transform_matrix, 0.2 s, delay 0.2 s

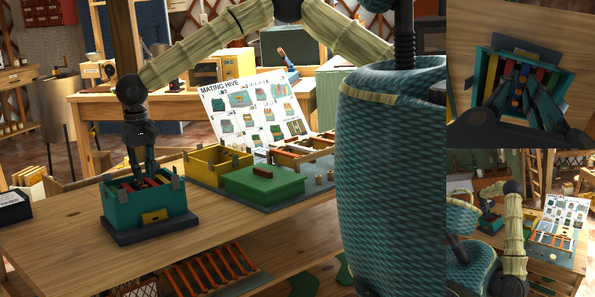R 654 340 158, 0 0 -100, 21 98 0, 21. Base. Camera -737 1053 654, 78 -55 -28, -60 -79 -10
matrix: -0.979 0.205 0.005 0.654 0.205 0.979 0.003 0.340 -0.004 0.004 -1.000 0.158; gripper: 0.021
base: 0.000 0.000 0.000

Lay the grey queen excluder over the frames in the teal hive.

matrix: -0.984 0.181 0.007 0.676 0.181 0.984 0.002 0.264 -0.006 0.003 -1.000 0.182; gripper: 0.034
